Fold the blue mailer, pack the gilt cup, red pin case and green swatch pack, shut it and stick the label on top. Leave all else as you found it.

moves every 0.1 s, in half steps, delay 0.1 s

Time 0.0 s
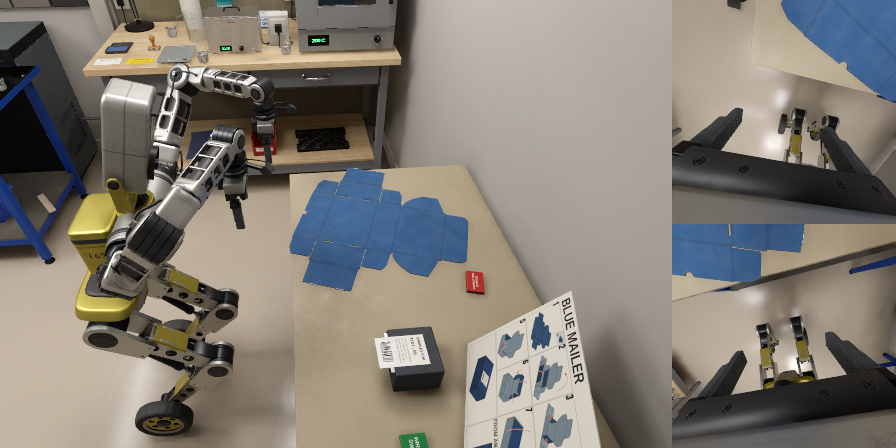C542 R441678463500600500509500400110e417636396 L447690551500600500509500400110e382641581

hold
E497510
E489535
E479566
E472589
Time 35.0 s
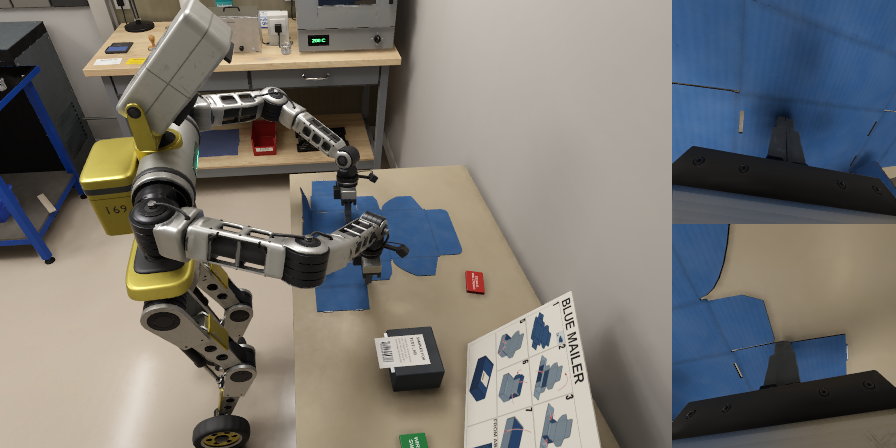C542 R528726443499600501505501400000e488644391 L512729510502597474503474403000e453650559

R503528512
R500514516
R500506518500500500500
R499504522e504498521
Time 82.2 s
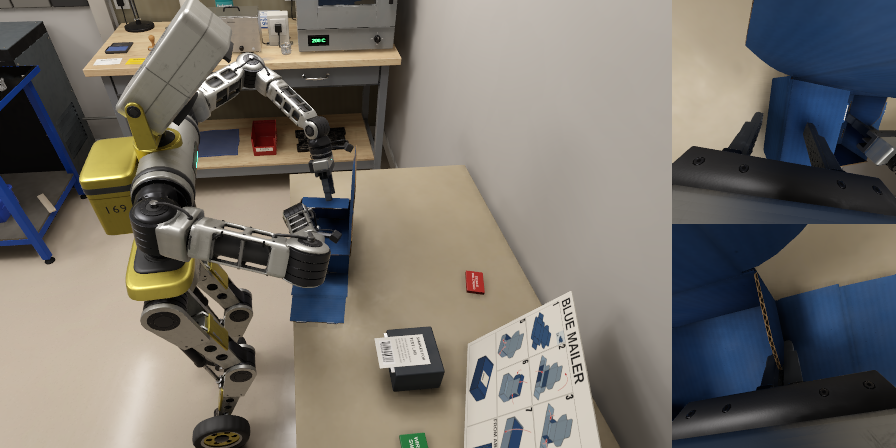C542 R495729456532595498494500400003e488648392 L498710512522592467487469406057e438631575

L504542486521494490494
L505546494525494491500e540494466
L504546502527492493489
L505544507525492497500
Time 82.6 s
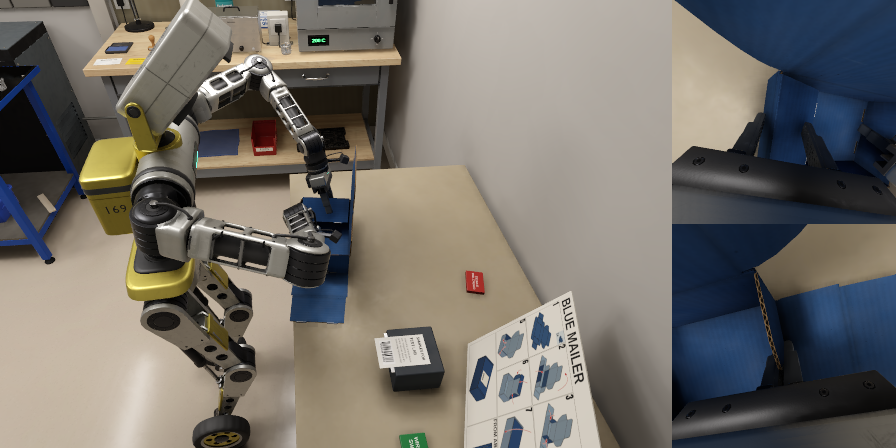C542 R495729456532595498494500400003e488648392 L498717510529594481489484402046e445630569

L505544507522492499496
L505538507518494498500
L503530506512496499496e514520487
L503518512e500518500
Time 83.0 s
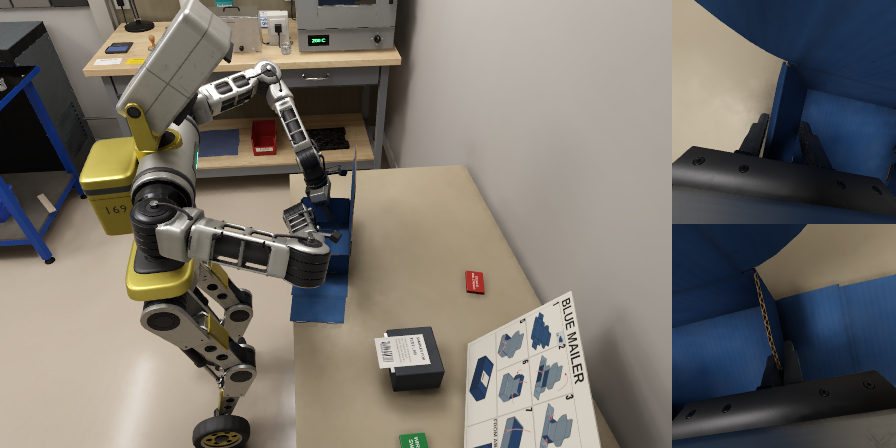C542 R495729456532595498494500400003e488648392 L499725511531595497494498400038e451634564

L502508516502500500475
L504502519
L504498517500500500500
hold
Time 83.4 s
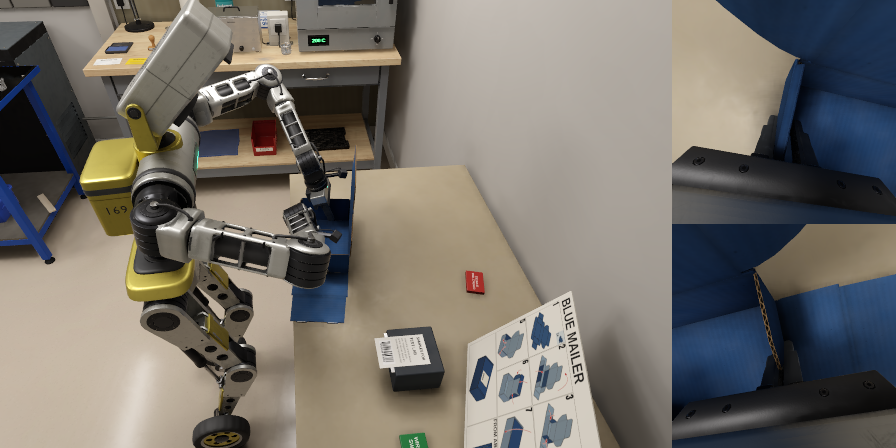C542 R495729456532595499494500400003e488648392 L499726513531595498495500400017e449635566

hold
hold
L503498506502500500492
L503498506502500500492
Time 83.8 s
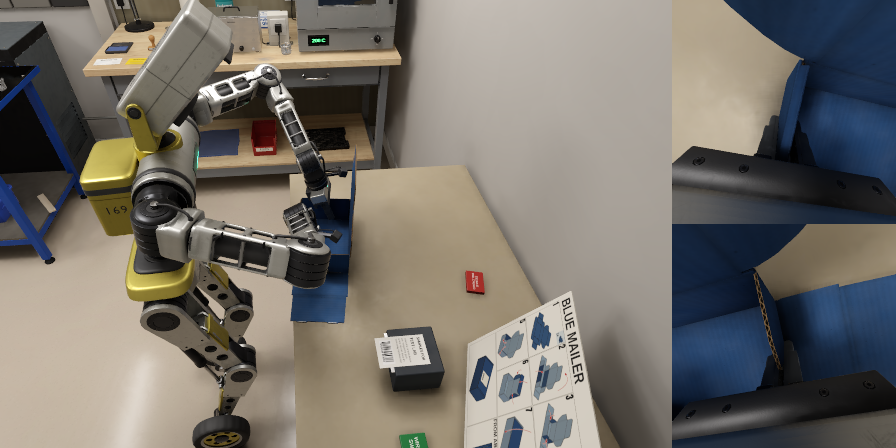C542 R495729456532595499494501400003e488648392 L499726514531595498495500400016e449635566

L504498502500500500493
L502498502500500500494
L502498500500500500495
L502500500500500500495
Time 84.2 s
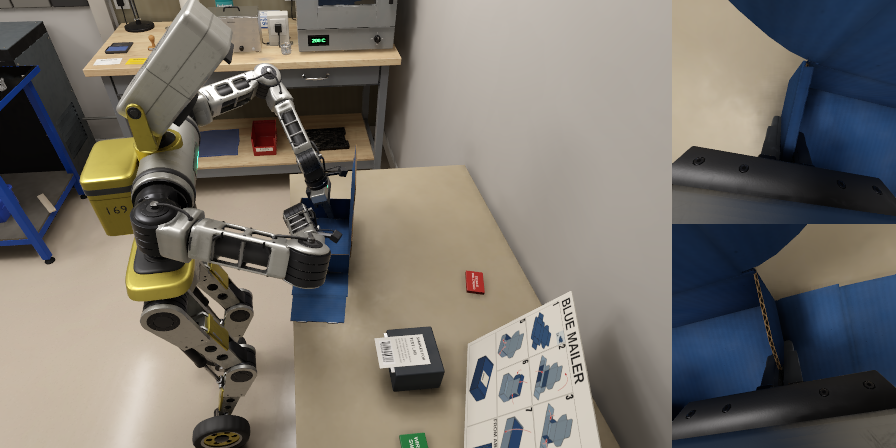C542 R495729456532595499494501400003e488648391 L499726514531595499495500400009e449635566

L502500500498500500495
hold
hold
L502500500498500500509
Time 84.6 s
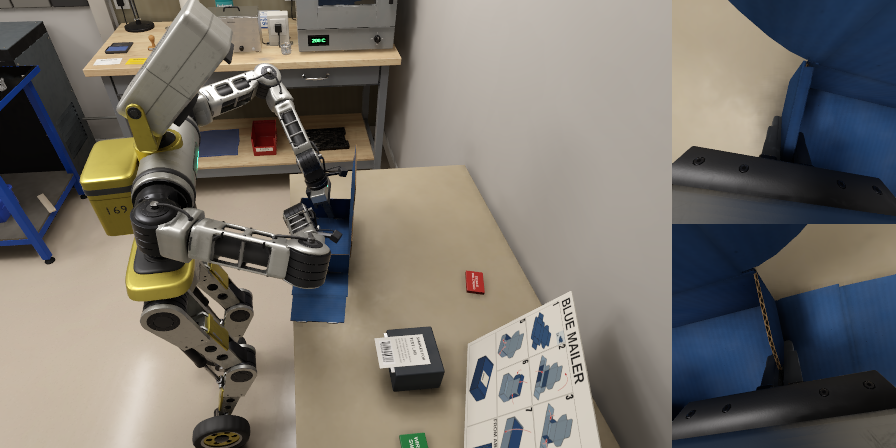C542 R495729456532595499494501400003e488648392 L499726514531595499495501400008e449635566

L502502502
L502508502
L502512502
L502516502
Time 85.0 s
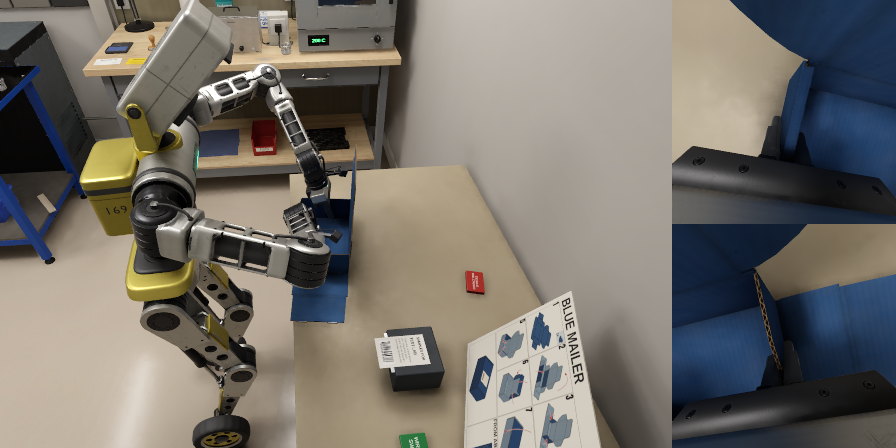C542 R495729456532595498494500400003e488648392 L499727514531595498495500400010e449636566

L502520502
L502524502
L502528502
L502532502500500502500
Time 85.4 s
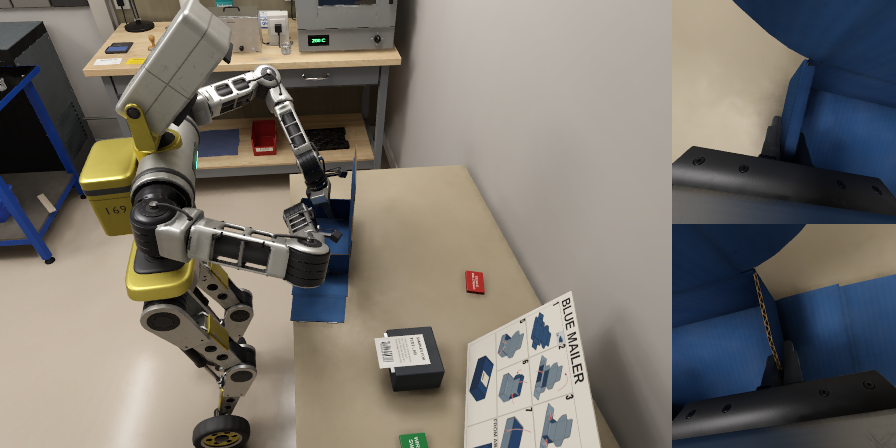C542 R495729456532595498494500400003e488648392 L499728515531595499495500400009e449636566

L502534502
L502534502
L504538502
hold
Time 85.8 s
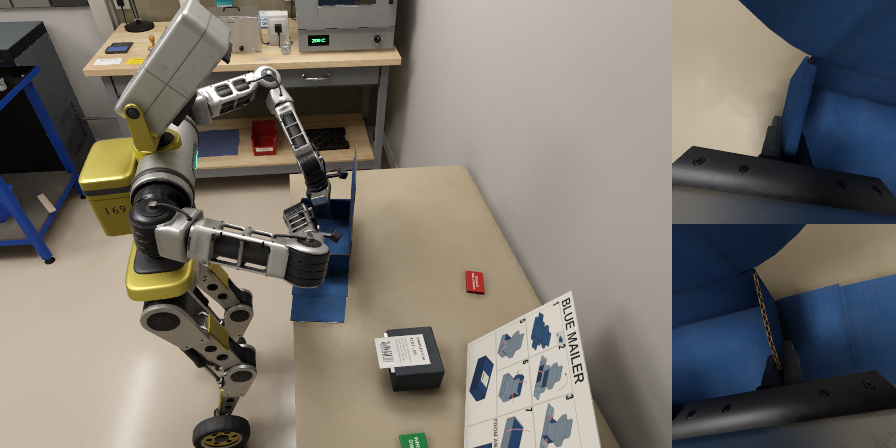C542 R495729456532595498494500400003e488648392 L499729514530595499495500400010e449637565

hold
hold
L504536502
hold
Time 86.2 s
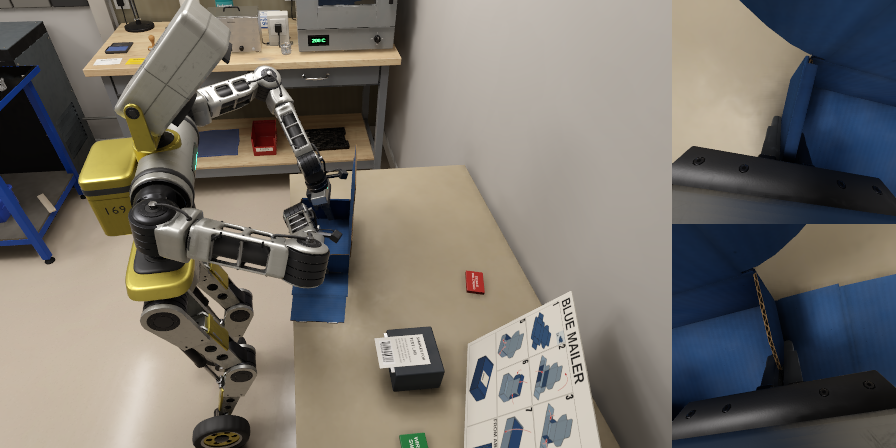C542 R495729456532595498494500400003e488648392 L499729514530595499495500400009e449637565

hold
hold
L504528500500502498490
L504520500
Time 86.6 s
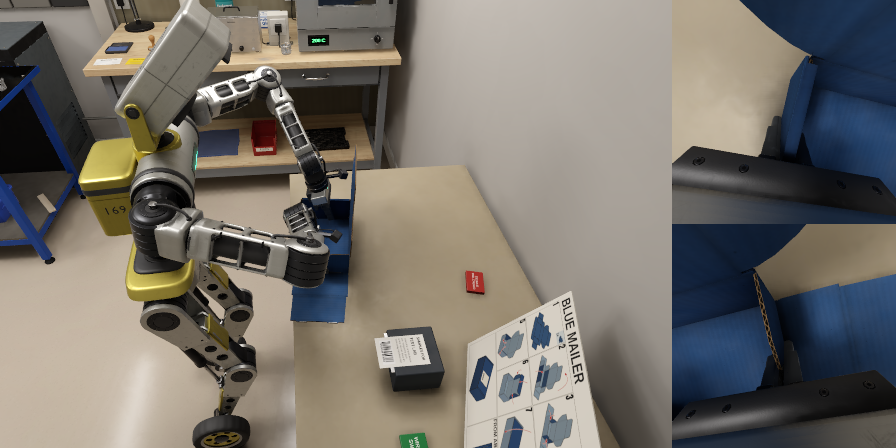C542 R495729456532595498494500400003e488648392 L499729514530596499495500400009e449637565

R502516496 L504514498
R502514496500502500515 L504510498
L504508498
hold
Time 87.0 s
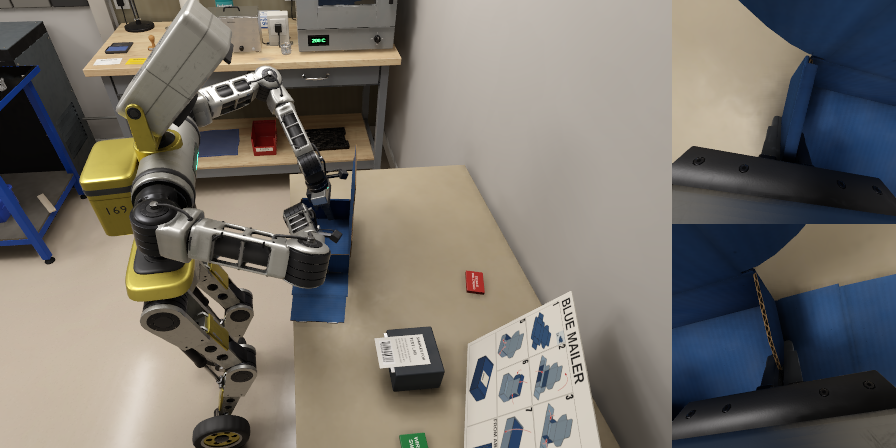C542 R495729457532595499494501400017e488648392 L499729514529596499495500400009e449637565

hold
R503510492
R503496492
R503476492e502476498
R502444498
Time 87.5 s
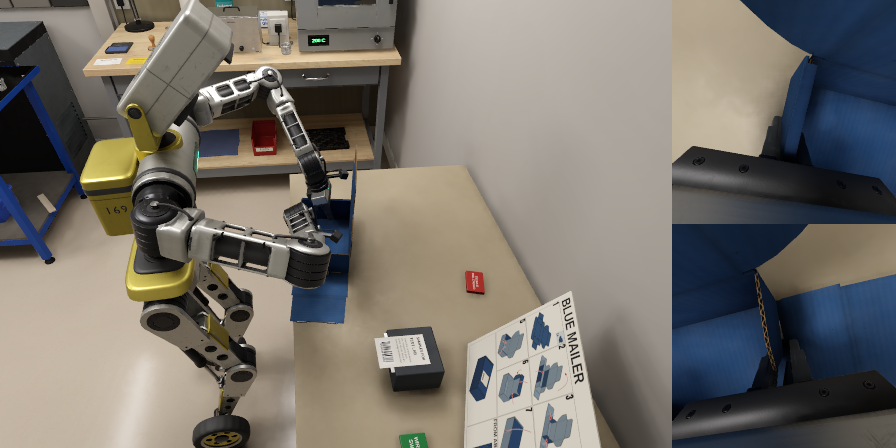C542 R495728455532595498493500400018e488646391 L499729514529596499495500400009e449637565

R500424502
R500420502
R499424494498500500482
R493442457500498504500
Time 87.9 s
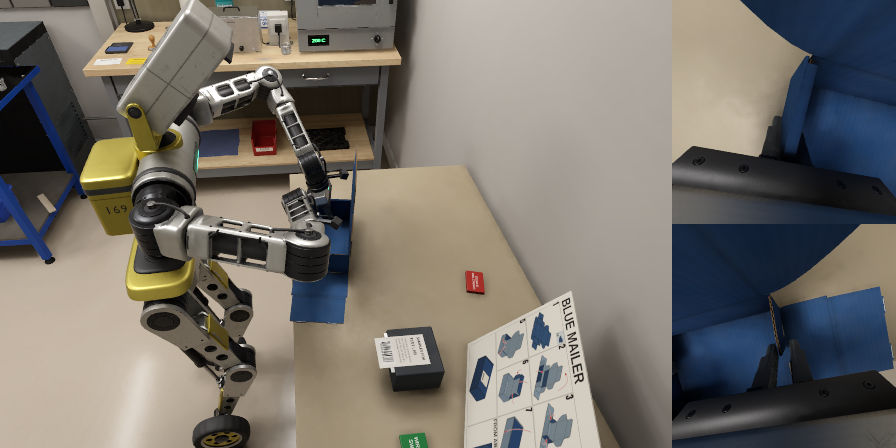C542 R495712456532595498493501400018e488637388 L499729514529596498494500400009e449636565

R487462418501498510500e469468406
R485482400500498514500e456480392
R485500402500498516500e448492395
R486524408500498518500
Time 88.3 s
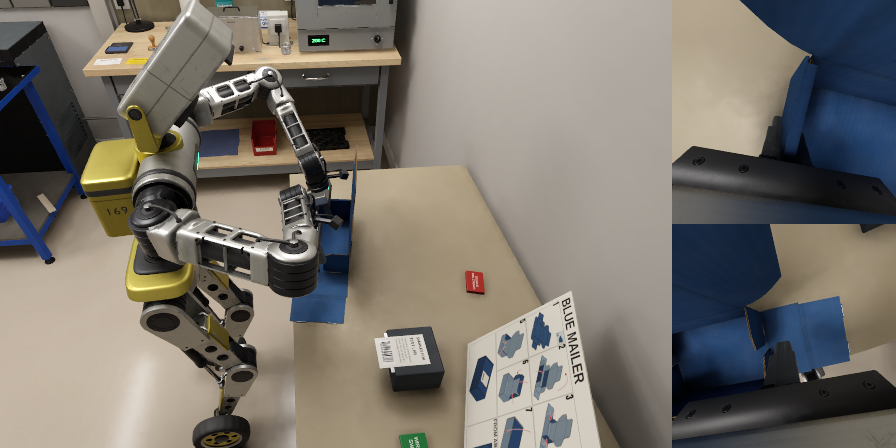C542 R492705436524597499495501400000e479633367 L499729514529596498494500400009e449637565

R488548412500500520500
R490564414500500520500
R494572415500500520500
R493574417499500522500
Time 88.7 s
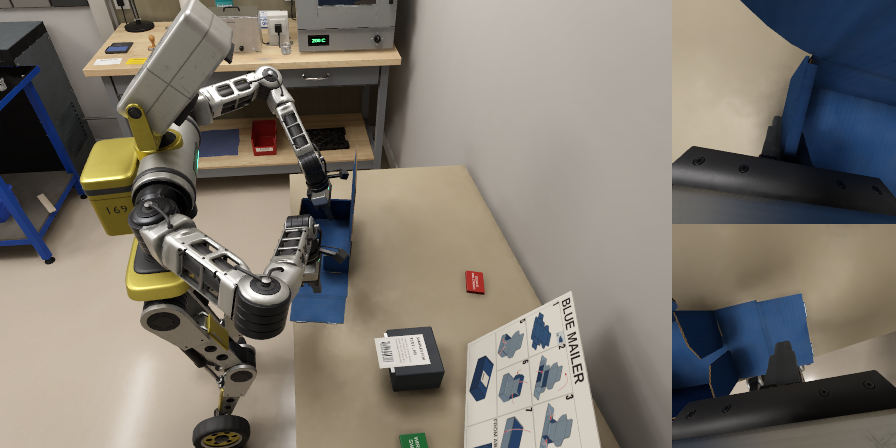C542 R490715420512599500495500400000e468638352 L499729514529596498494500400009e449636565

R493568423500500520500
R496542451501500512500e480506484
R498516482
hold
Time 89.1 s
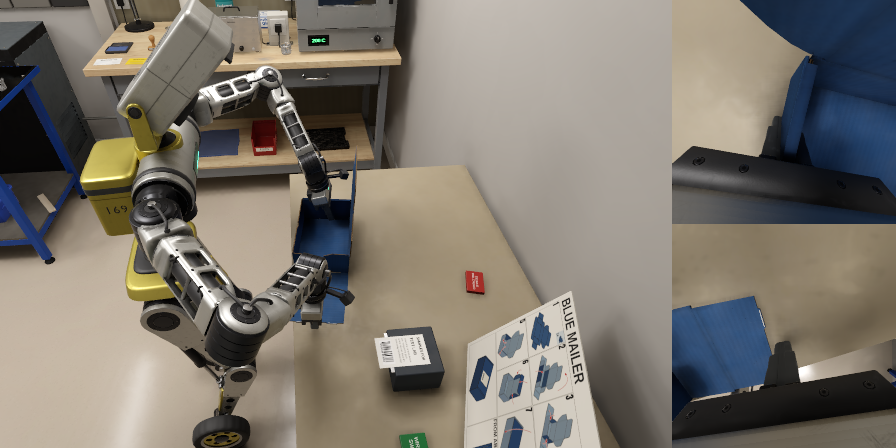C542 R489726407500600500495500400000e462640348 L499729514529596499494500400009e449636565

hold
hold
R502500502
hold
R502502502
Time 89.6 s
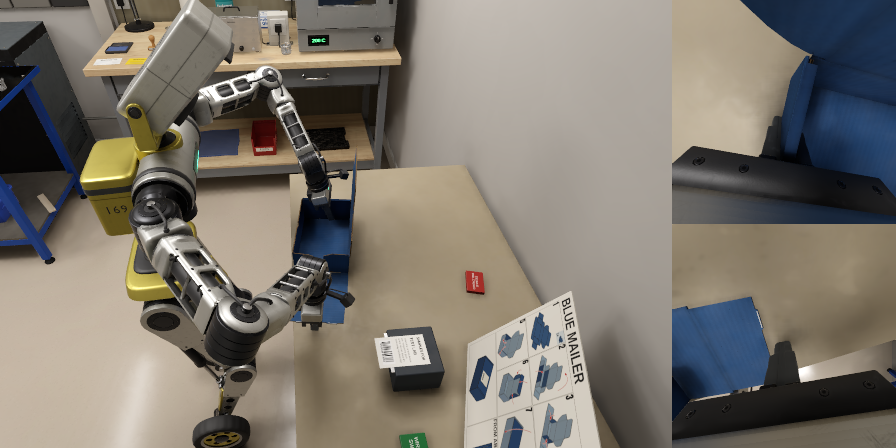C542 R489726407500600500495500400000e463640348 L499729514529596498494500400009e449636565

hold
hold
hold
R499516506500502500500
R499530512500504500500
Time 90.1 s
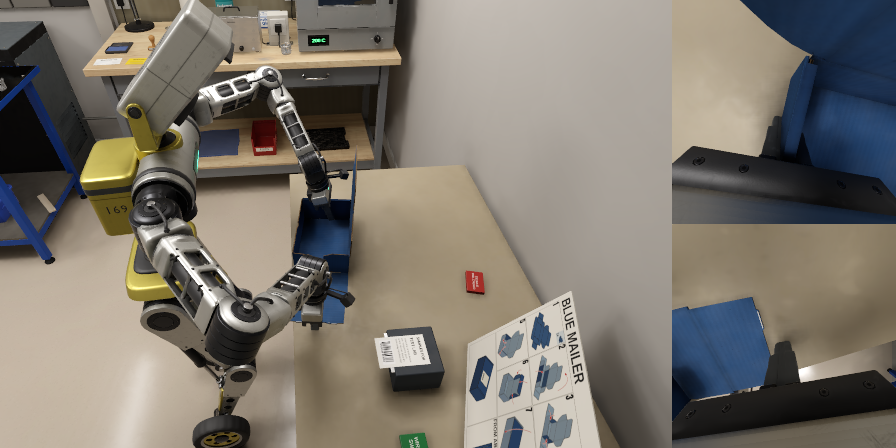C542 R489727407500600500495500400000e463640348 L499728514529596498494500400009e449636565

R501524522
R503508530502500500500
R503494527510500499500
R500482514520500498500
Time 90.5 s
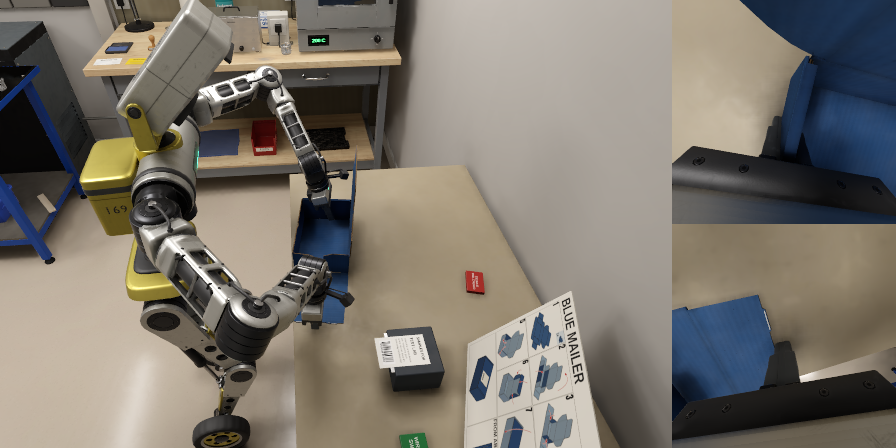C542 R489730411500600500493500400000e466642351 L499729514529596499494500400009e449636565

R502468516530500497500
R501456522538498498500
R503452530541500497500
R503454541541500497500
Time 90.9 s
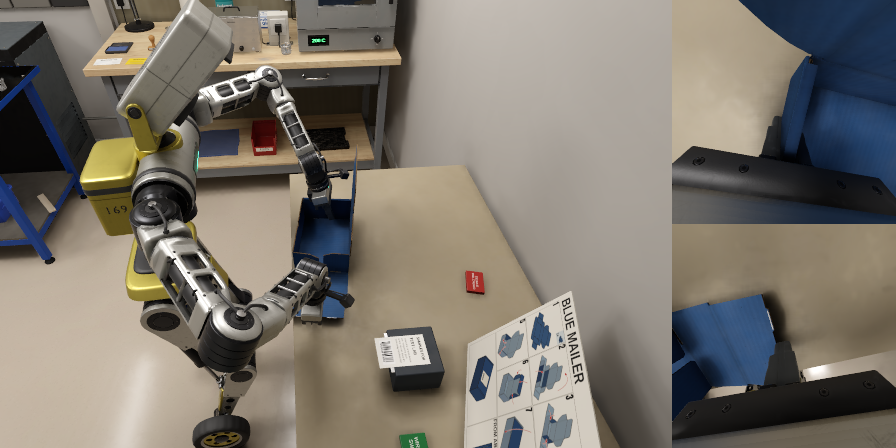C542 R489723413501598522493522403000e456640343 L499729515529596499494501400009e449636565

R504464551539498496500
R508474557538498498500
R510490555534500498500 L501510492498500496500
R511502548529500497500
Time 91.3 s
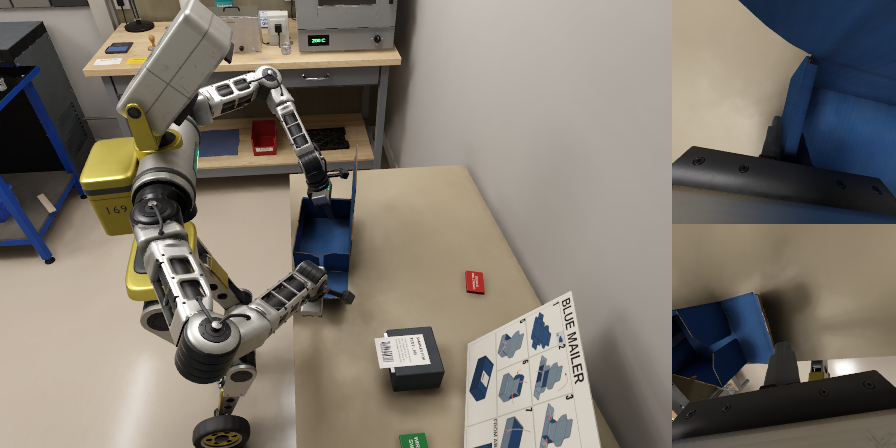C542 R490716424503587549494549413000e453641341 L499728515529596499494501400009e449636566

R508526533516500498500e521506512
R509544523504500500500
R510554515488500501500
R509552509478500501500
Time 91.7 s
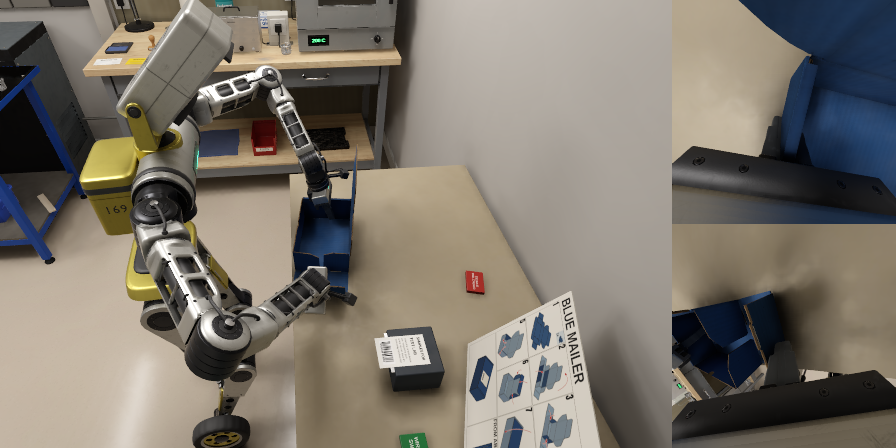C542 R492724429503586552495552415000e459643345 L499728515529596499495501400009e449636565

R507538507476500501500
R504520504480500502500
R502500502488500501500
R502484502494500499510
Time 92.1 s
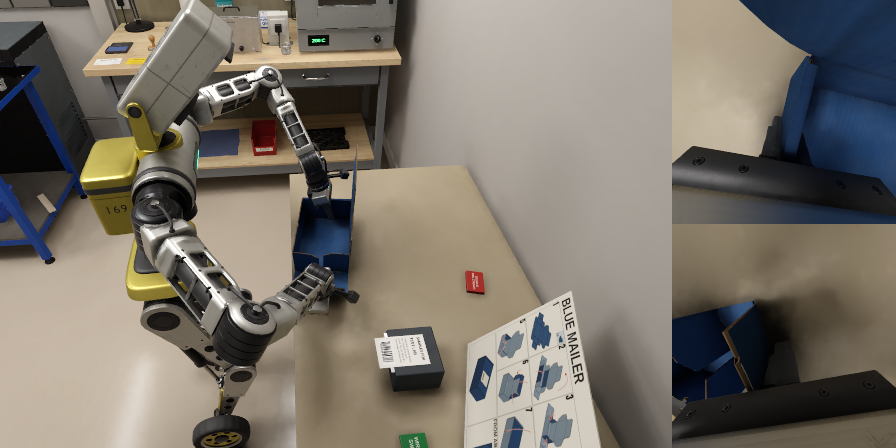C542 R493729430502592540494540409000e466644351 L499728515529596499494501400009e449636565

R502474504496500500508
R502472504496500500522
R502470504494500501500
R502468502492500501536
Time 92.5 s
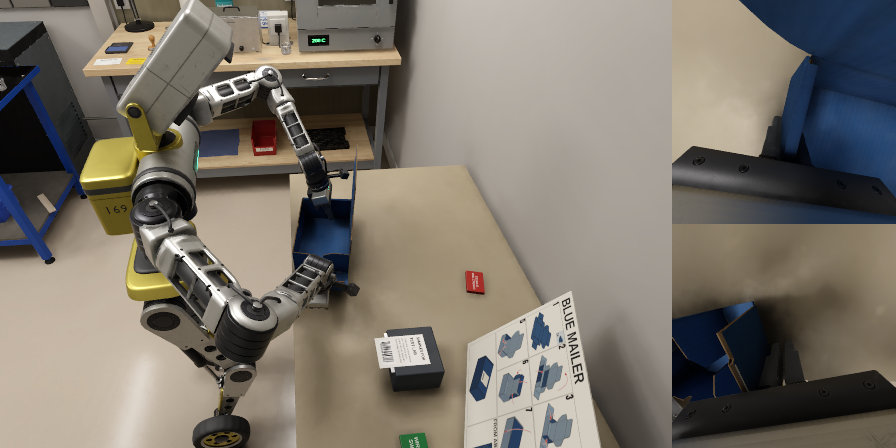C542 R493724431503593537494537407006e466641351 L499728515529596499494500400009e449636565

R502464504492500501500
R501462508492500499540
R502460518494500495540
R503462529497500490529e515480512
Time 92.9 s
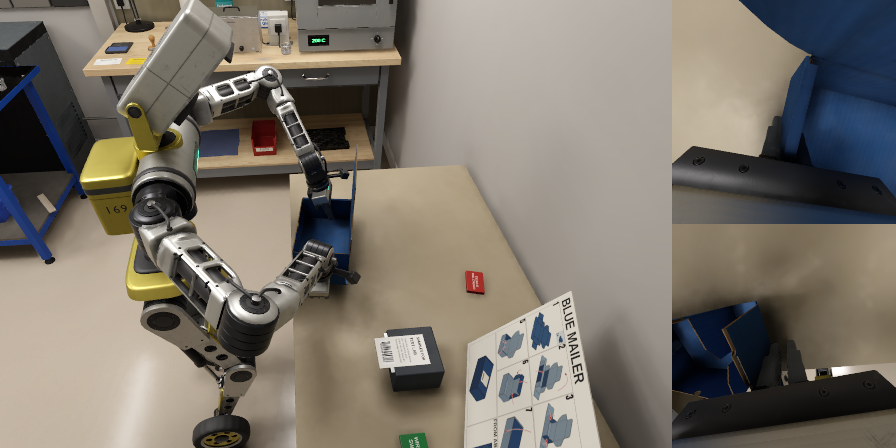C542 R493716431503595531494531405039e467638352 L499728515529596499494500400009e449636565

R505470543500500486500e524484523
R506474553502500486500e529492529
R505480561504500486500e532498534
R507488563506498487500e533500542
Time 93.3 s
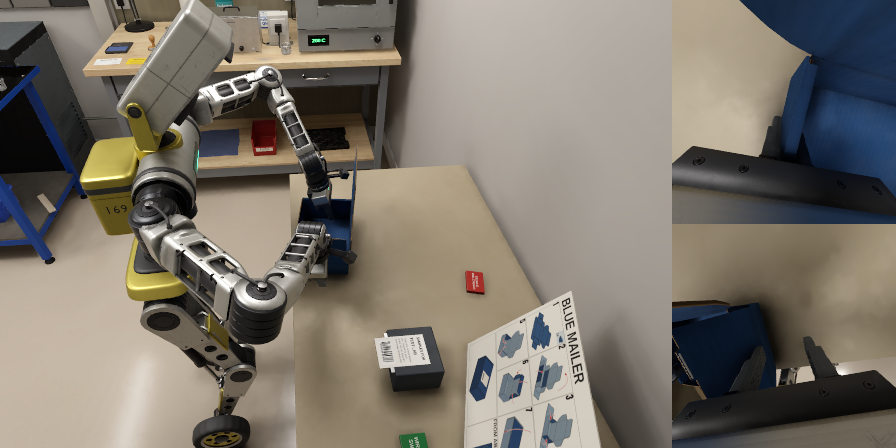C542 R494709441513594531497532405054e473636358 L499728515529596499494500400009e449636565

R507496565504498486500e539502549
R507502563500500486504e540502557
R505510559500500486500e536510558
R506522549495500487500
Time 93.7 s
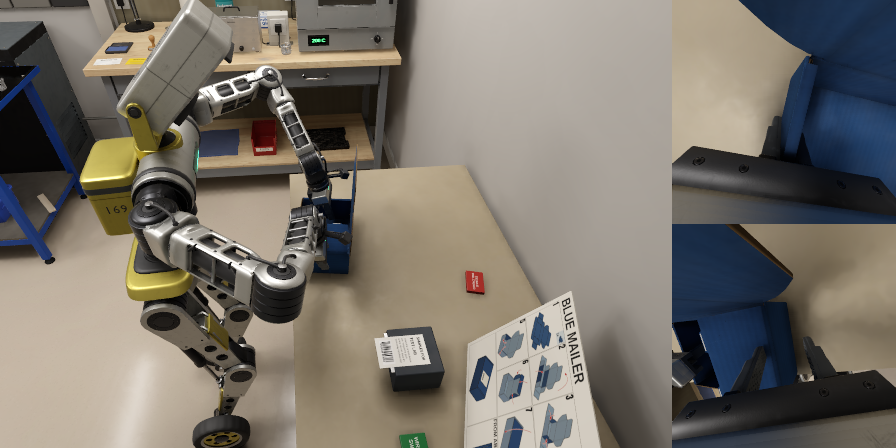C542 R495708454522592532501533406057e481636369 L499728515529596499494500400009e449637565

R507534529485504490500
R507540513477506491494
R504546502473508493500
R502548496472510497489
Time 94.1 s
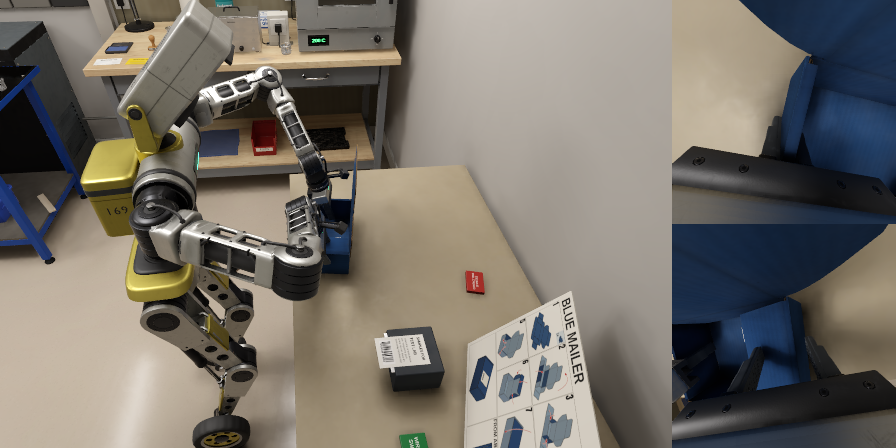C542 R496715460530593521501522402051e486640383 L499728515529596499494500400009e449637565

R503546494474508499500
R505542494478506501496
R503538494482506502500
R501528492488504501496
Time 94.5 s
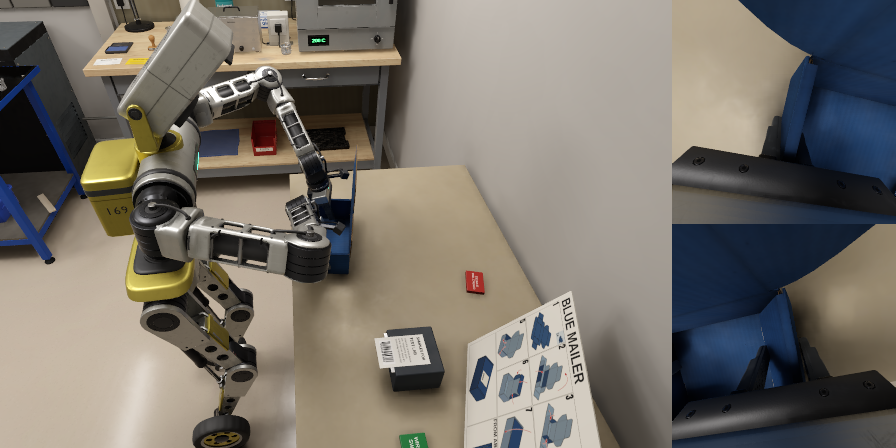C542 R497724459531595502495504400042e488644393 L499728515529596499494500400009e449637565

R499516488
R500506486498500500475
R500500484
R500500484
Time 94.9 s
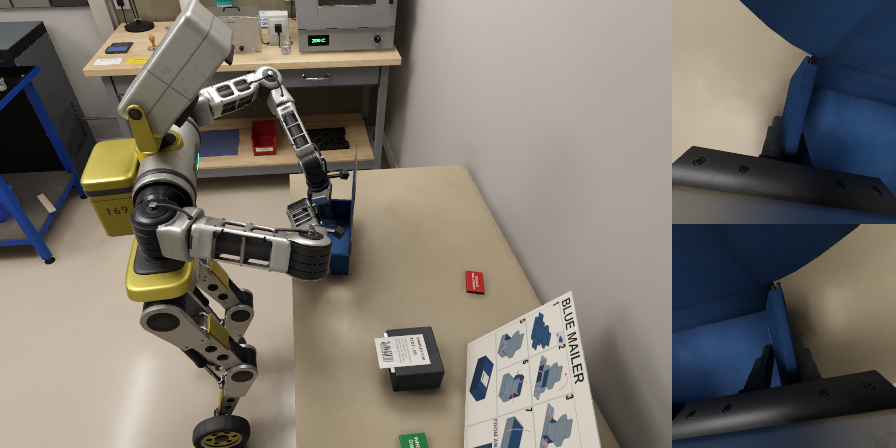C542 R497726457531595499494501400023e488645392 L499728514529596498494500400009e449637565

R501500490
hold
R501502494498500500491
R501500494498500500492
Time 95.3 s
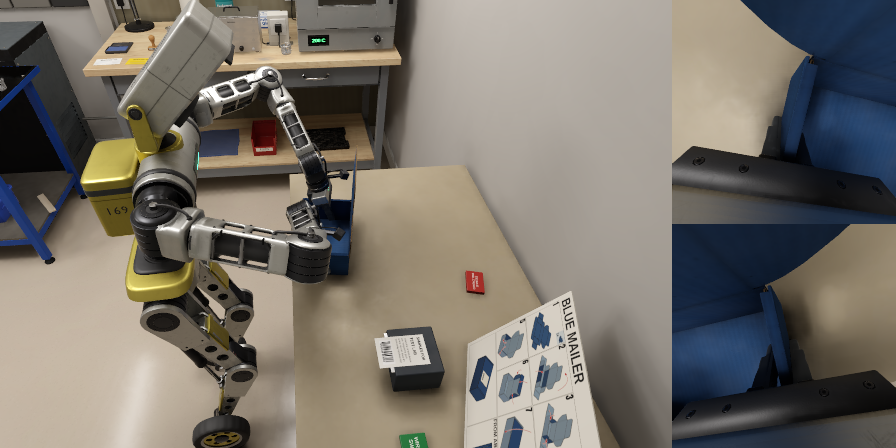C542 R497726456531595499494501400013e488644391 L499728514529596498494500400009e449637565

R502500500498500502495e501492506
R502500502500500500495
R502500502500500500495
R500500502500500500495
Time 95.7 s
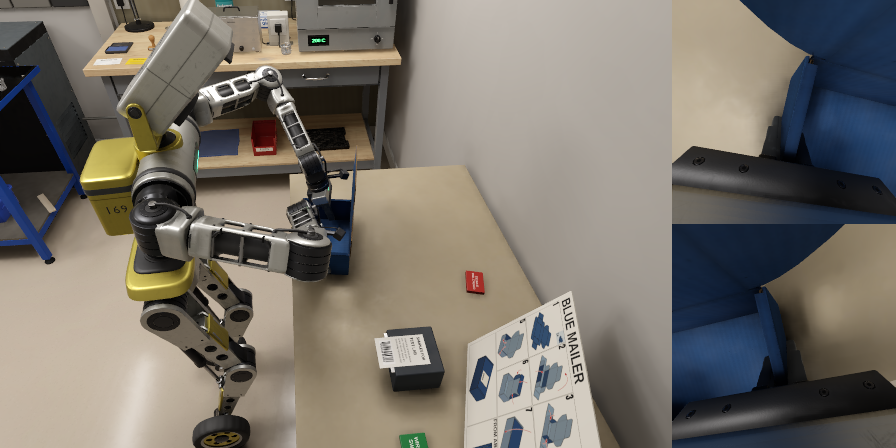C542 R497726455531595498494500400009e488643392 L499728514529596498494500400009e450636565

hold
hold
R500502500500500500509
R500504498
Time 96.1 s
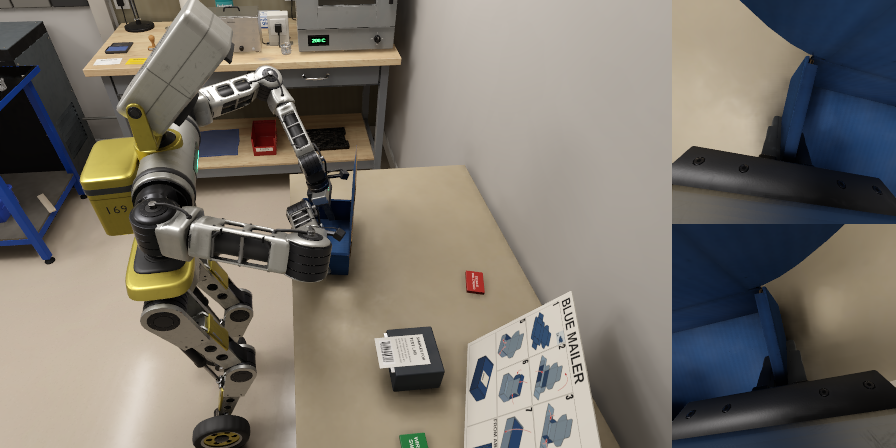C542 R497726455531595498494500400009e488644392 L499728514529596498494500400009e450636565

R500508498
R500514498
R500518498
R500518498
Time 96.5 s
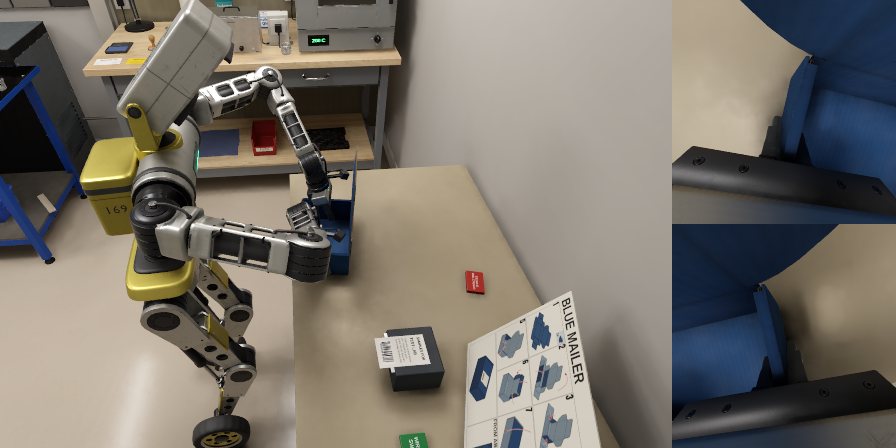C542 R497727455531595498494500400010e488644392 L499728514529596498494500400009e450636565

R500522498
R502526496
R502528496
R502532496
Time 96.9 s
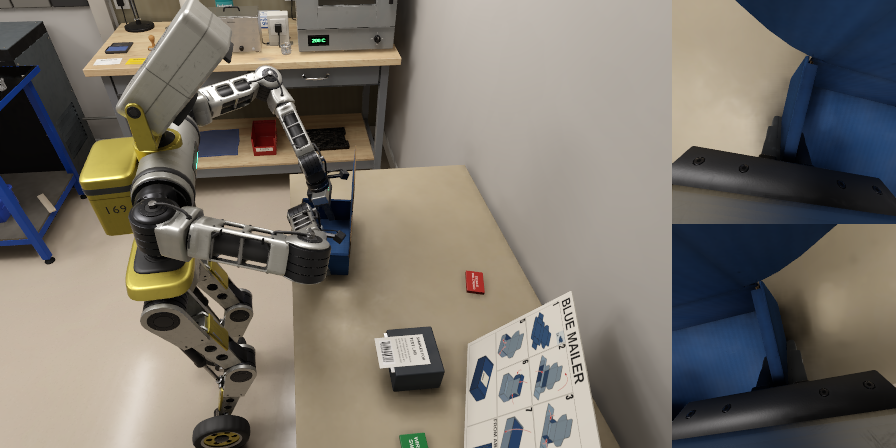C542 R496728455530596499494500400010e488645391 L499728514529596498494500400009e450636565

R502536496
R504538496
R504538496
hold
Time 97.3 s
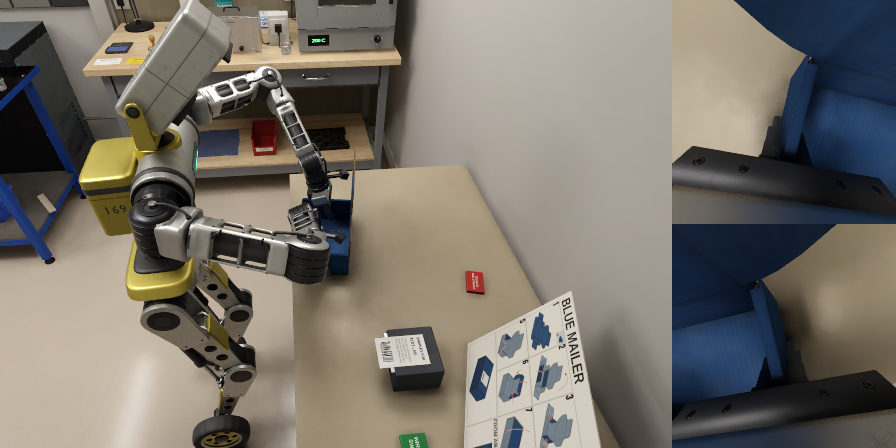C542 R496729455529596498494500400010e488645391 L499728514529596498494500400009e450637565

hold
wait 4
R504526496499500494490 L504512500
R504514498 L508512499500502496500
R504506498 L508508499
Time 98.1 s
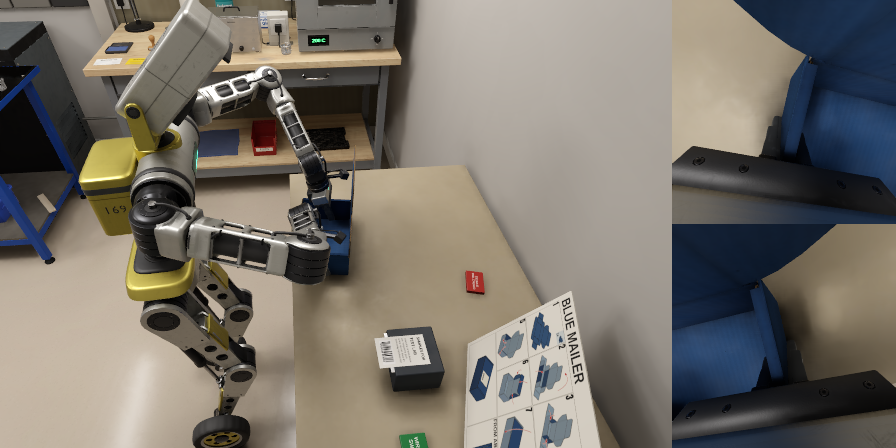C542 R496729455528596498494500400009e488646391 L499728514529596498494500400009e450637565

R506502501 L510502501
R520500502501496494500e501492506 L514500504498496496500
R534502506501492494500 L519502506498492496500
R555502510500486496500 L531502510500488498500
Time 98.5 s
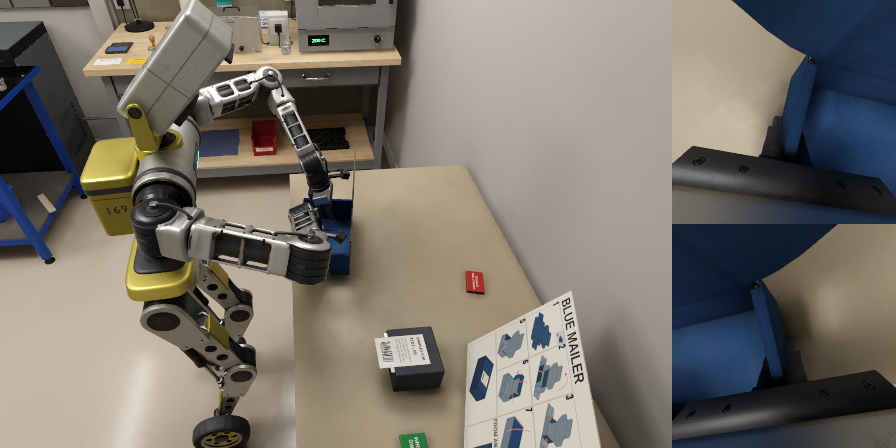C542 R499728455530595499495500400009e488644392 L501728514530595498495500400009e450637565

R575504513500482496500 L541504513500484498500
R587504516500480496500 L547504515500480500500
R585504516500482496500e504494519 L545504513500482498500
R567504514500486496500e504496521 L537502510500486498500
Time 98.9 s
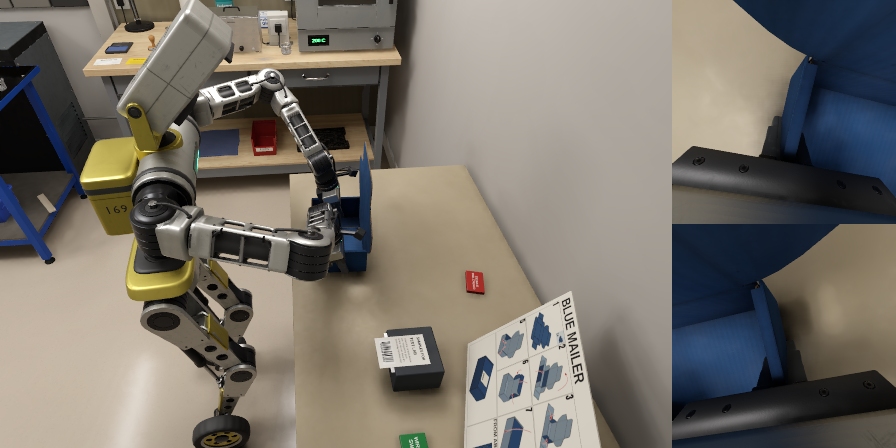C542 R513728458529596502507500400009e489643394 L509728517530595502507500400009e452638562

R545504509500490496519e501504510 L525502507500490498519
R524504505e500508504
Re500504502 L502506500
hold
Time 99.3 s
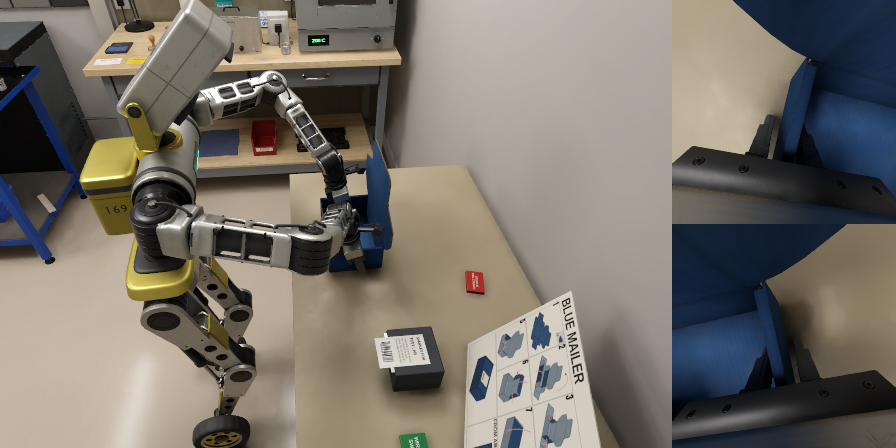C542 R521728460529595504513500401028e489643395 L513728518530595504513500401028e454638560

R504498500 L500498500
R504466500500500498500 L500466500
R502426500 L502426500
R498398500e498442482 L500398500e491470511
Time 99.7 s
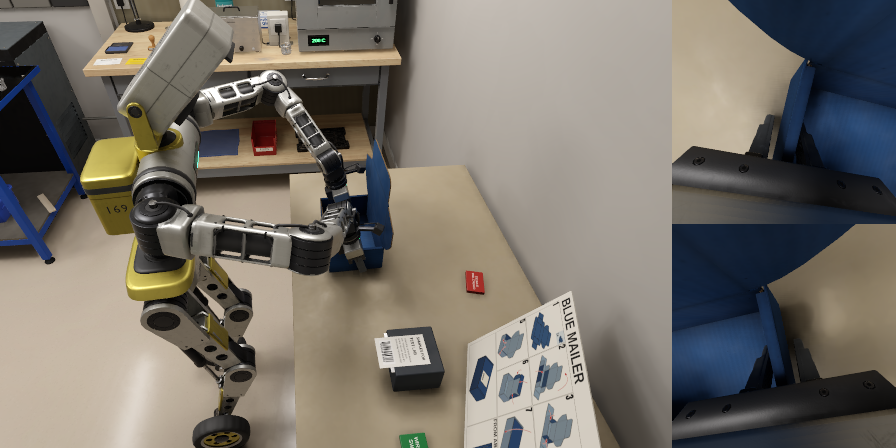C542 R522723460530595504513500401028e489639393 L514723518530595504513500401028e452635562

R498400498e498440484 L498398500e482446514
R500436500 L498436500
L500476500
R500502500
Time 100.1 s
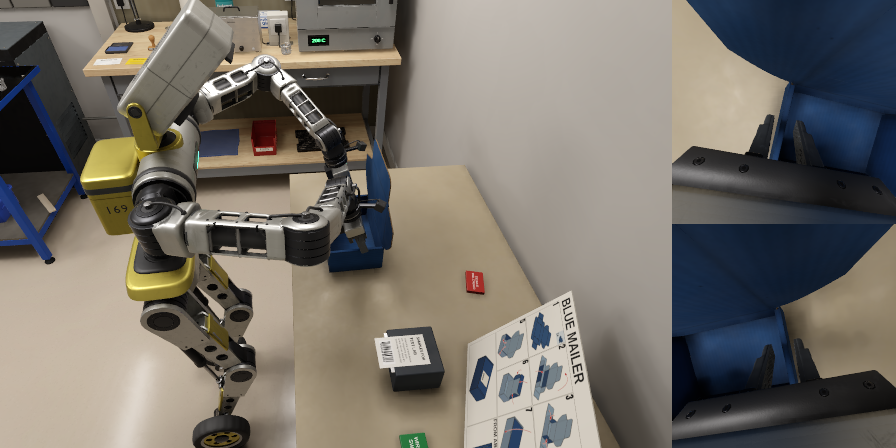C542 R521706460531595504513500401028e488631391 L513706518531595504513500401028e450627564

hold
hold
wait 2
L498500500
hold
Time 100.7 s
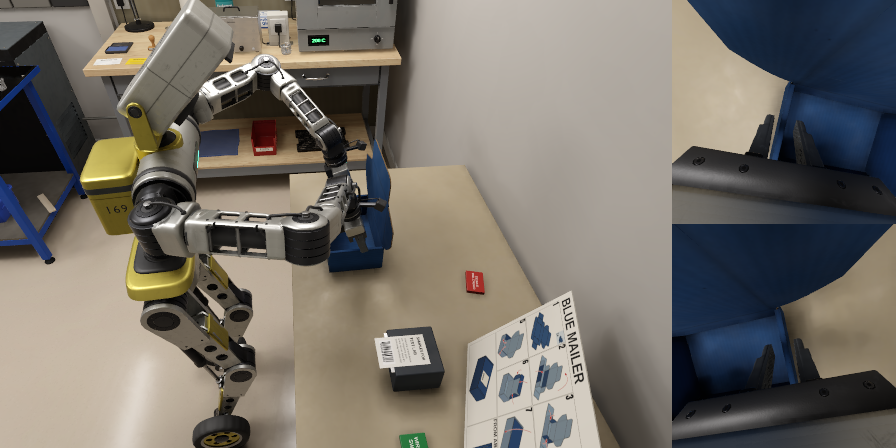C542 R521706460531595504513500401028e488631391 L513706518531595504513500401028e450627564

L500500500
hold
hold
R504500448500506498540 L483498506500498502532
R506498396498514498540 L468494512499498506500
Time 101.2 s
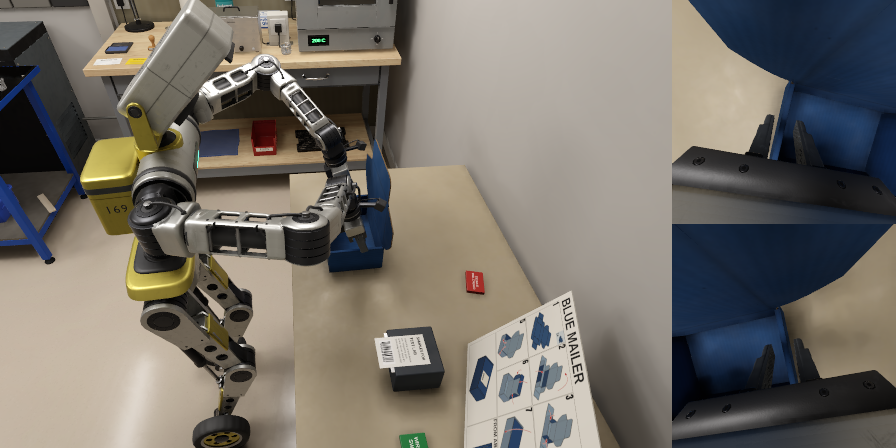C542 R522706456531595504512500401042e488631388 L512706519530595504513500401029e449627565

R507496370498518498540e465490399 L462492514499498506500
R506496374498516498535e459490405 L462492514499500506500
R506498376498516496500e450494406 L462494516499500508500
R504500376498518496500e444502409 L462494516499498508500
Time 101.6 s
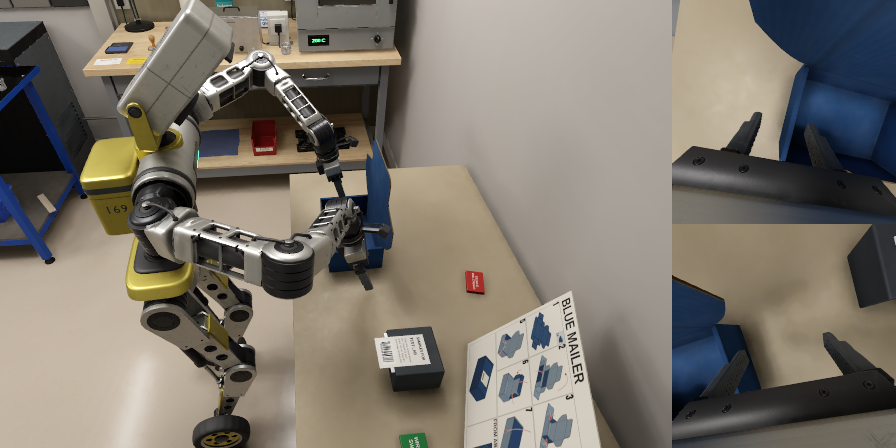C542 R523706429534594499499499400103e479630367 L504704522525597503514500401060e444626569

R502502373498518498500e441506419 L462494514499498508500
R502504373498516498500e434508422 L462492514499500506500
R502504375498516498500e432508430 L464492516499500506500
R502506375498516498500e431510438 L464492516499498506500
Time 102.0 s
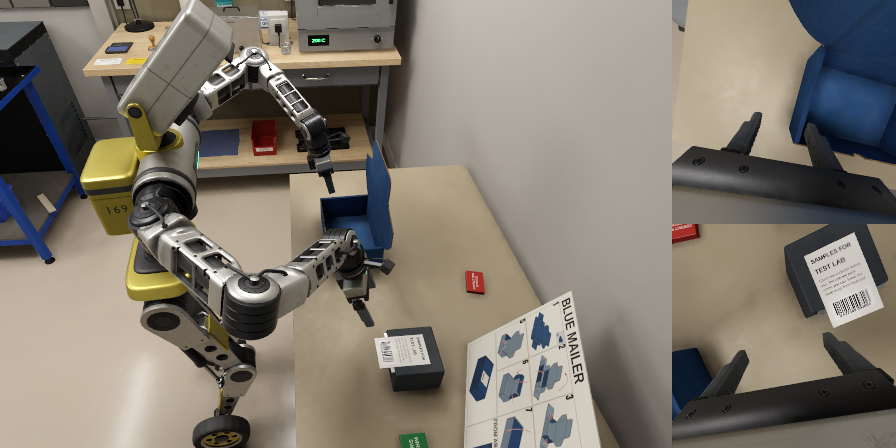C542 R524706402535593494487499401103e465631350 L496703525521598503515500401060e439625574

R500506375498518496500e430512446 L462494516499498508500
R500506375498518496500 L462494514499500508500
R502504375498516496500 L462494514499500508500
R502504375498516498500 L462492516499498506500
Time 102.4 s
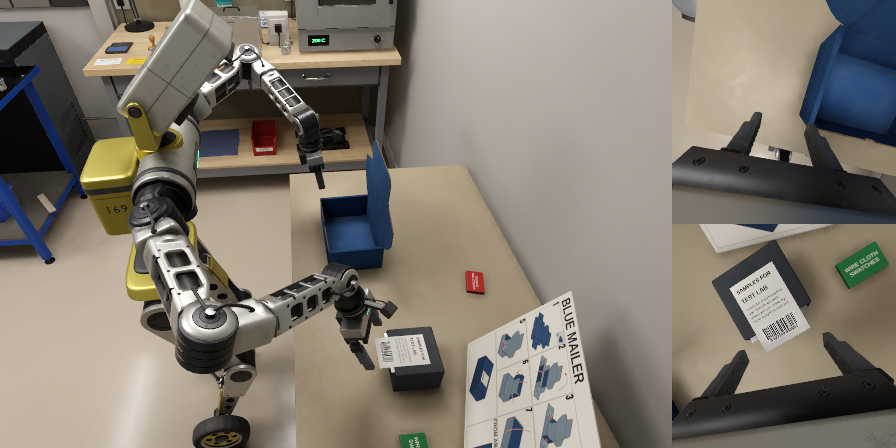C542 R524707375537592489475499403103e450634339 L488701528516599502515500401060e433624577

R500504375498516498500 L462492516499498506500
R500504375498516496500 L462494516499498508500
R500504375498518496500 L464494514499500508500
R500504375498518498500 L464492514499500506500e470496513
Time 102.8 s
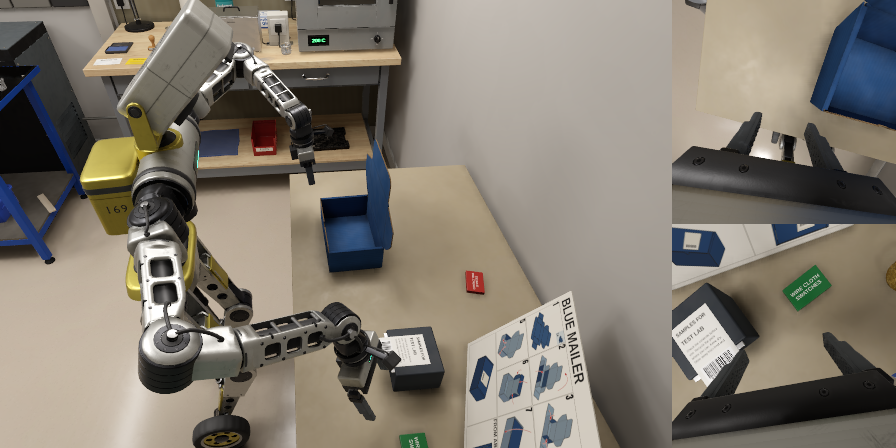C542 R524708349537591484463499407103e438637334 L480700531511599502516500401060e426624581

R500504375498516498500 L462492516499498506500e468496512
R500504375498516496500 L462492516499498508500e468502514
R502504375498518496500 L462494516499498508500e468502512
R502504375498518496500 L464494514499500506500
